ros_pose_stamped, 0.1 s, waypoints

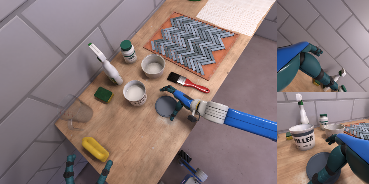R 572 -287 44, 44 58 -68, 84 -54 8, 96, tips 15 -29 113, 21 121 114, 4 122 116. L 575 40 302, 62 -79 -1, -79 -62 0, 96, tips 15 12 123, 21 -106 124, 4 -106 125. Camera 455 -131 690, 37 -16 -91, -71 -68 -17
right_pose: {position: {x: 0.5717, y: -0.2869, z: 0.0438}, orientation: {x: -0.797, y: -0.454, z: -0.365, w: 0.158}}
right_gripper: {position: 0.0960}
right_thumb: {thumb_x: 0.0149, thumb_y: -0.0292, thumb_z: 0.1131}
right_index: {index_x: 0.0211, index_y: 0.1212, index_z: 0.1143}
right_middle: {middle_x: 0.0039, middle_y: 0.1221, middle_z: 0.1156}
left_pose: {position: {x: 0.5748, y: 0.0397, z: 0.3019}, orientation: {x: 0.639, y: -0.309, z: 0.634, w: 0.308}}
left_gripper: {position: 0.0960}
left_thumb: {thumb_x: 0.0151, thumb_y: 0.0119, thumb_z: 0.1231}
left_index: {index_x: 0.0212, index_y: -0.1056, index_z: 0.1243}
left_middle: {middle_x: 0.0040, middle_y: -0.1061, middle_z: 0.1253}

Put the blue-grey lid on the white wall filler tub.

right_pose: {position: {x: 0.5720, y: -0.2872, z: 0.0221}, orientation: {x: -0.801, y: -0.448, z: -0.365, w: 0.157}}
right_thumb: {thumb_x: 0.0149, thumb_y: -0.0262, thumb_z: 0.1141}
right_index: {index_x: 0.0211, index_y: 0.1172, index_z: 0.1163}
right_middle: {middle_x: 0.0039, middle_y: 0.1191, middle_z: 0.1166}
left_pose: {position: {x: 0.5745, y: 0.0399, z: 0.3018}, orientation: {x: 0.638, y: -0.309, z: 0.634, w: 0.308}}
